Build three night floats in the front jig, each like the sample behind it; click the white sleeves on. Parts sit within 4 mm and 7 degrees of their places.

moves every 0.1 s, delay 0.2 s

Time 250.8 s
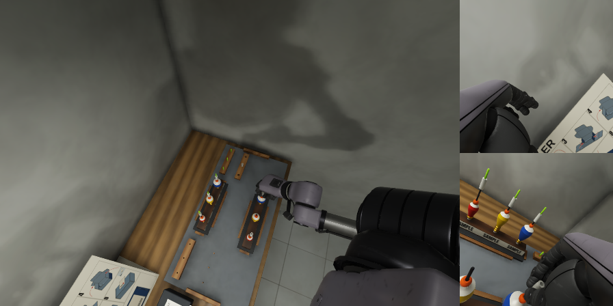C560 R534704319493600505420491559002t517540622i521559625m505555624r488541560l473539555e618629259 L391648208500600500581500441096t515512623i526395624m505394625r484394622l460398603e460646148 E446560

Rt500499500i500501500m500501500r500500502
R500499500t500503500i500499500l500500501
R500491500i500501500
R500483500t501509498i500497499m500497499r500500499l500500499
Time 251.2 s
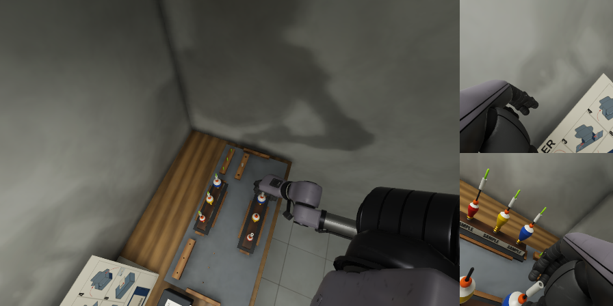C560 R533704319493600505420491559027t515526624i522568625m505569625r489540566l473538560e618629259 L391648208500600500581500441096t515512623i526395624m505394625r484394622l460398603e460646148 E446560

R501479500t500501500i500499500m500499500r500500501
R500477501t500502500m500499500r500499500
R498474507500499500500t501510497i500495499m500495498r500500498l500500498
R495472516t500498500i500500501m500499500r500500499l500500501
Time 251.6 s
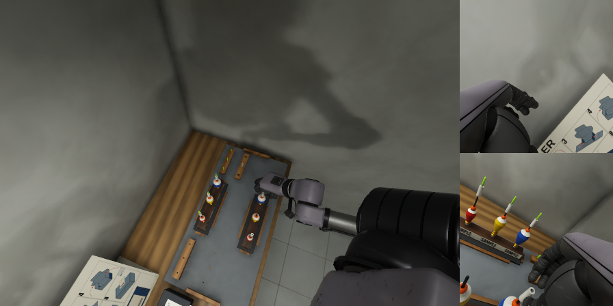C560 R533697319493600505420491559019t515532623i522566625m505566625r489540566l473538559e622625262 L391648208500600500581500441096t515512623i526395624m505394625r484394622l460398603e460646148 E446560

R491476529500497500500t500501500i500499500m500499500l500500501
R488483540500496500500t499492502m500502502r500500501
R485491547500496500500r500500501
R485498547500496500500
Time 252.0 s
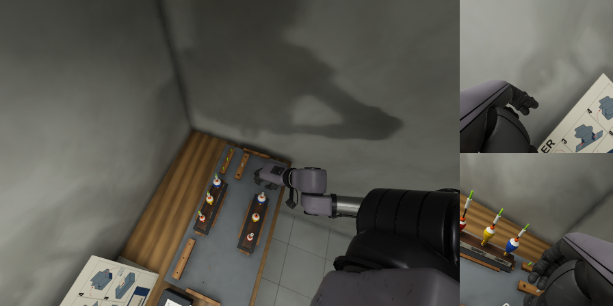C560 R532687326493600505418492557016t515533623i522565625m505564624r489540565l473538559e627615282 L391648208500600500581500441096t515512623i526395624m505394625r484394622l460398603e460646148 E446560

R485505547500496500500
R487511548501496500500
R487519544501496500500
R488527539501496500500
